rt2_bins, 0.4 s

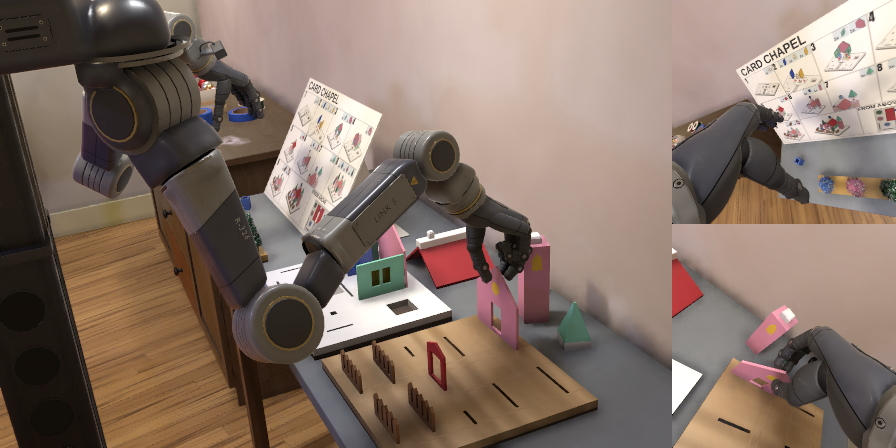R 539 -216 106, 0 0 -100, 100 0 0, 16, tips 15 31 124, 24 62 125, 6 62 125, -10 40 66, -22 39 60. L 331 469 224, 0 0 -100, -91 -43 0, 96, tips 15 12 123, 21 -106 124, 4 -106 125, -13 -107 122, -28 -104 102. Base. Camera -2 -1113 635, 29 88 -39, 93 -35 -9

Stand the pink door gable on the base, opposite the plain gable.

0 128 129 118 129 127 128 234 128 134 127 128 126 128 128 125 127 128 128 125 128 128 126 128 128 128 128 128 128 0 128 128 128 128 128 128 128 128 128 128 128 128 128 128 128 128 128 128
